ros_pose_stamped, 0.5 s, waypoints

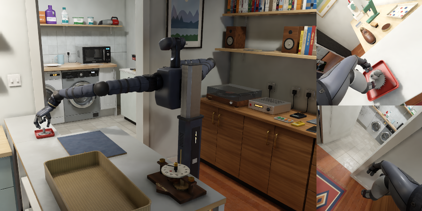R 437 -240 193, 0 0 -100, 100 0 0, 52, tips 15 13 125, 24 80 125, 6 80 126, -10 40 66, -22 39 60. L 392 816 63, 0 0 -100, -20 -98 0, 34, tips 15 -21 124, 23 -70 126, 7 -71 126, -10 -40 59, -22 -41 54. Base. Camera -1427 1394 666, 74 -62 -25, -64 -77 1
right_pose: {position: {x: 0.4368, y: -0.2400, z: 0.1927}, orientation: {x: -0.706, y: -0.708, z: -0.001, w: 0.000}}
right_gripper: {position: 0.0521}
right_thumb: {thumb_x: 0.0148, thumb_y: 0.0128, thumb_z: 0.1245}
right_index: {index_x: 0.0239, index_y: 0.0800, index_z: 0.1253}
right_middle: {middle_x: 0.0065, middle_y: 0.0799, middle_z: 0.1256}
right_ring: {ring_x: -0.0097, ring_y: 0.0400, ring_z: 0.0660}
right_little: {little_x: -0.0216, little_y: 0.0391, little_z: 0.0596}
left_pose: {position: {x: 0.3924, y: 0.8157, z: 0.0632}, orientation: {x: -0.995, y: 0.101, z: -0.002, w: 0.002}}
left_gripper: {position: 0.0342}
left_thumb: {thumb_x: 0.0146, thumb_y: -0.0211, thumb_z: 0.1244}
left_index: {index_x: 0.0233, index_y: -0.0697, index_z: 0.1256}
left_middle: {middle_x: 0.0067, middle_y: -0.0709, middle_z: 0.1255}
left_ring: {ring_x: -0.0097, ring_y: -0.0403, ring_z: 0.0588}
left_little: {little_x: -0.0217, little_y: -0.0405, little_z: 0.0541}
base: {forward: 0.0000, left: 0.0000, turn_left: 0.000}

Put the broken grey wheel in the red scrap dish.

right_gripper: {position: 0.0524}
right_thumb: {thumb_x: 0.0149, thumb_y: 0.0133, thumb_z: 0.1243}
right_index: {index_x: 0.0239, index_y: 0.0799, index_z: 0.1251}
right_middle: {middle_x: 0.0065, middle_y: 0.0795, middle_z: 0.1253}
right_ring: {ring_x: -0.0097, ring_y: 0.0400, ring_z: 0.0661}
right_little: {little_x: -0.0215, little_y: 0.0391, little_z: 0.0597}
left_pose: {position: {x: 0.3645, y: 0.7635, z: 0.1208}, orientation: {x: -0.995, y: 0.101, z: -0.002, w: 0.002}}
left_gripper: {position: 0.0522}
left_thumb: {thumb_x: 0.0146, thumb_y: -0.0126, thumb_z: 0.1239}
left_index: {index_x: 0.0233, index_y: -0.0803, index_z: 0.1251}
left_middle: {middle_x: 0.0067, middle_y: -0.0801, middle_z: 0.1249}
left_ring: {ring_x: -0.0097, ring_y: -0.0402, ring_z: 0.0638}
left_little: {little_x: -0.0209, little_y: -0.0397, little_z: 0.0583}
